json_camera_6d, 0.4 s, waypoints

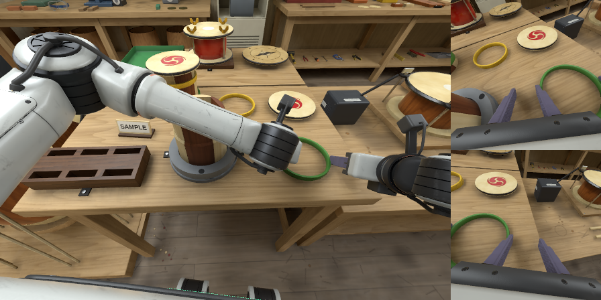R 338 35 473, 19 -2 98, 97 17 -19, 69. L 114 -14 515, 16 -3 99, 96 23 -15, 53. Base. Head 6 49. Camera 402, 0 -65 -76
{"right": {"position": [0.338, 0.035, 0.473], "rotation": [0.165, -0.985, -0.057, 0.967, 0.173, -0.186], "gripper": 0.069}, "left": {"position": [0.114, -0.014, 0.515], "rotation": [0.219, -0.973, -0.070, 0.962, 0.227, -0.153], "gripper": 0.053}, "base": [0.000, 0.000, 0.000], "head": [0.098, 0.859]}

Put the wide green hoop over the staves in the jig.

{"right": {"position": [0.322, -0.027, 0.409], "rotation": [0.157, -0.986, -0.062, 0.976, 0.164, -0.143], "gripper": 0.073}, "left": {"position": [0.125, -0.065, 0.441], "rotation": [0.223, -0.972, -0.073, 0.950, 0.234, -0.207], "gripper": 0.056}, "base": [0.000, 0.000, -0.001], "head": [0.097, 0.859]}
